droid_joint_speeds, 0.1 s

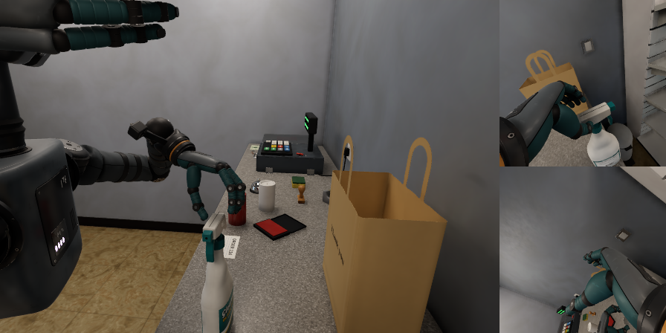R joints 38 99 52 137 -80 67 -30, 251 -159 604, 55 82 16, 83 -55 -4, 96, tips 15 -12 123, 21 106 124, 4 106 125, -13 107 122, -28 104 102. L joints 61 46 -38 140 64 -75 60, 370 13 277, 9 -49 -87, -86 40 -32, 45, tips 15 -20 124, 21 -78 126, 4 -80 125, -12 -81 122, -28 -83 109. Torso joints 814. Camera 300 -471 517, 26 92 -30, 96 -27 1

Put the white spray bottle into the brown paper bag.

[0.00, 0.00, 0.00, 0.00, 0.00, 0.00, 0.00, 0.00, 0.000, 0.000, 0.000, 0.000, 0.000, 0.000, 0.000, 0.000, 0.000, 0.000, 0.000, 0.000, 0.000, 0.000, 0.000, -0.32, 0.01, -0.17, 0.13, -0.41, 0.15, 0.04, 0.47, 0.000, 0.000, 0.000, 0.000, 0.000, 0.000, 0.000, 0.000, 0.000, 0.000, 0.000, 0.000, 0.000, 0.000, 0.000, 0.000]
